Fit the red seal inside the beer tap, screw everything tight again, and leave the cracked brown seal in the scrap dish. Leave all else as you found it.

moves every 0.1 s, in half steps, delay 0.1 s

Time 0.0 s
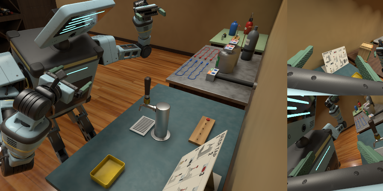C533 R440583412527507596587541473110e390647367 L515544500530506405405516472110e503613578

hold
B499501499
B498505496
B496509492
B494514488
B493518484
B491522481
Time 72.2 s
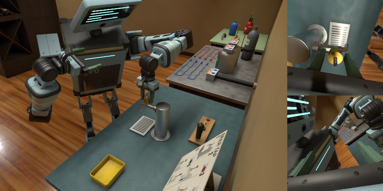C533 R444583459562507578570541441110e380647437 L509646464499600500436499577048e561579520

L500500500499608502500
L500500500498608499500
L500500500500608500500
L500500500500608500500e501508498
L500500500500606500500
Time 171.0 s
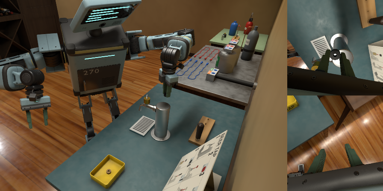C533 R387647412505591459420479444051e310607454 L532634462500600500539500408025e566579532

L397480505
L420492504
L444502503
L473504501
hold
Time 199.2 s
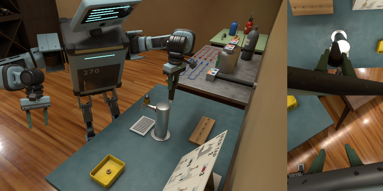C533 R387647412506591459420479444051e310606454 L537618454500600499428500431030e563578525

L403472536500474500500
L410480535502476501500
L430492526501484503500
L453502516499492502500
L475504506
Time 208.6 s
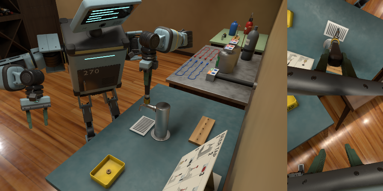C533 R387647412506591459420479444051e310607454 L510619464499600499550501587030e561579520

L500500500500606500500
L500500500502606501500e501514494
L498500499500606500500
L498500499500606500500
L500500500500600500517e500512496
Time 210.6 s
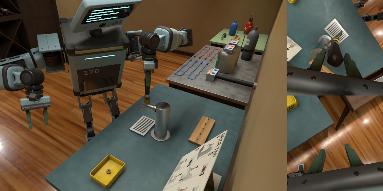C533 R387647412506591459420479444051e310607454 L510619464499600500475500597047e560575521

L500500500500392500500
L498498499500394500500
L500500500500392500500e496478509
L500500500501392498500
L500500500501392498500
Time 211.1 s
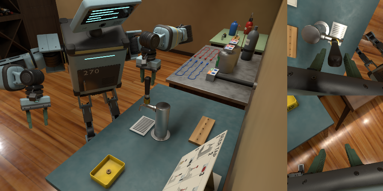C533 R387647412506591459420479444051e310607454 L510619464499600500408499539047e559571523

L500500500500392500500
L500500500500394500500e494478508
L500500500500394500500
L500500500500392500500
L500500500500392500500e490478507
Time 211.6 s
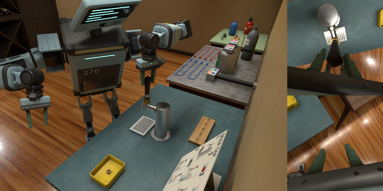C533 R387647412506591459420479444051e310606454 L510619464499600500419499442047e558566525

L500500500500400500470
L500498500500436500500
L500500500500476500500e501504498
hold
hold
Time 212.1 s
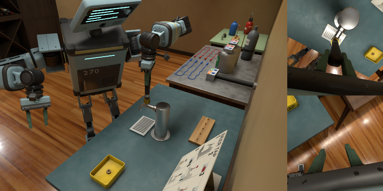C533 R387647412506591459420479444051e310607454 L510619464499600499475499403030e557562526

L500500500500500500500
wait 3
L500500500500546500500
L500500500500590500500
L500500500500606500500
L500500500500608500500e507518494
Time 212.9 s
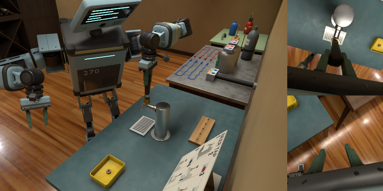C533 R387647412506591459420479444051e310607454 L510619464499600499437499422030e558567524

L500500500500608500500
L500500500500608500500
L501500498500608500500e505518494
L499500497500608500500
L498500499500608500500
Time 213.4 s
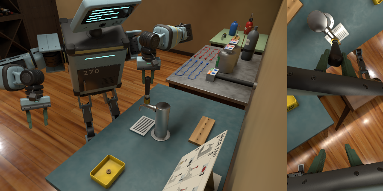C533 R387647412506591459420479444051e310607454 L510619464499600500400499504030e559571523

L498500499499608502500e504516495
L498500499499608502500
L498500499499608502500
L498500499499608502500e502516495
L498500499500608500500
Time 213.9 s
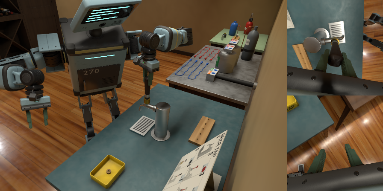C533 R387647412506591459420479444051e310606454 L510619464499600499451500587030e560576521

L498500499500608500500
L498500499500608500500e501514494
L498500499500608500500
L498500499500608500500
L498500499500608500500e501514494
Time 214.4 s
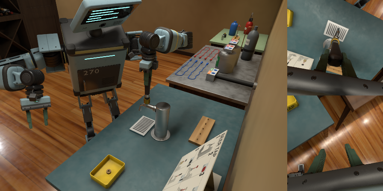C533 R387647412506591459420479444051e310607454 L510619464499600500549501587030e561580519

L498500499499608502500
L498500499499608502500e502514496
L498500499500608500500
L498500499500608500500
L500500500499600502516e500512496
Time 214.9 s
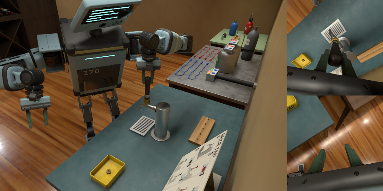C533 R387647412506591459420479444051e310607454 L510619464499600500600501504030e561584518

L500500500499562502500
L500500500500516500500
L500502500502462501500e498480505
L500500500500418500500e499466513
L500498500500400500500
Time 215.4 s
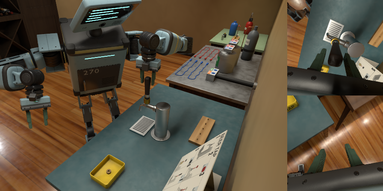C533 R387647412506591459420479444051e310606454 L509619464499600500595501469046e561584518

L500500500500396500500e499480508
L500500500500396500500
L500500500500396500500
L500500500500396500500e498484505
L500500500502398501500
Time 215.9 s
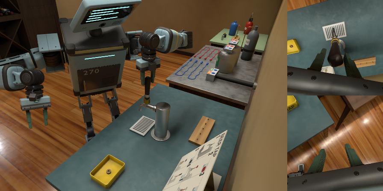C533 R387647412506591459420479444051e310607454 L510619464499600499573501568046e561578520

L500500500502398501500
L500500500500396500500e497480507
L500500500500396500500
L499500502500398500500
L500500500501398498500e497482507
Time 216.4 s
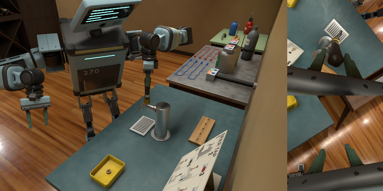C533 R387647412506591459420479444051e310607454 L510619464499600500493500600046e560574522

L500500500501396498500
L500500500500396500500
L500498500500396500500
L500500500500396500500
L500500500500396500500
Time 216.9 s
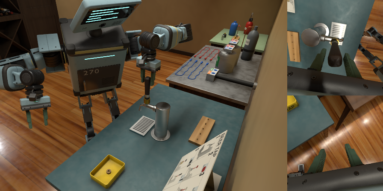C533 R387647412506591459420479444051e310607454 L510619464499600500409499541046e559569523

L500500500500398500500
L500500500501398498500
L500500500501396498500e492476508
L500500500500396500500
L500498500500398500500
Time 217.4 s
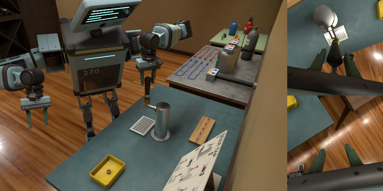C533 R387647412506591459420479444051e310607454 L510619464499600500411499455046e558566524

L500500500500398500500e490478507
L500500500500396500500
L500500500500404500471e495490502
L500500500500440500500
L500500500500476500500e503508497
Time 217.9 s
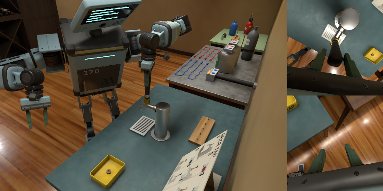C533 R387647412506591459420479444051e310607454 L509619464499600499485499401039e556561526

hold
hold
hold
L500500500500546500500
L500500500500592500500
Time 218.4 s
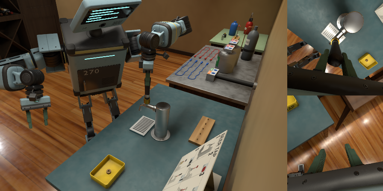C533 R387647412506591459420479444051e310607454 L509619464499600499495499400032e556562526

L500500500500606500500
L501500498500608500500e507518494
L501500498500608500500
L501500498500608500500
L501500498499608502500e505518494
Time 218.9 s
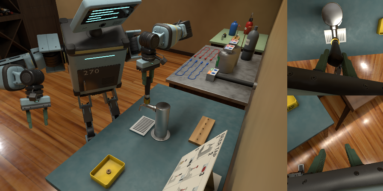C533 R387647412506591459420479444051e310607454 L510619464499600500416499446032e558568524

L499500497499608502500
L499500497500608500500
L499500497499606502500
L499500497499608502500e504518495
L498500499499608502500
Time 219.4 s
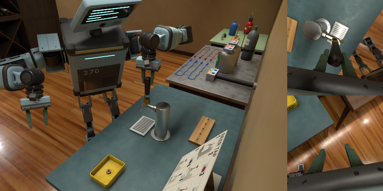C533 R387647412506591459420479444051e310607454 L510619464499600500410499543032e560573522

L498500499500608500500e502514495
L498500499500608500500
L498500499502608501500
L498500499500608500500e502516495
L498500499499608502500
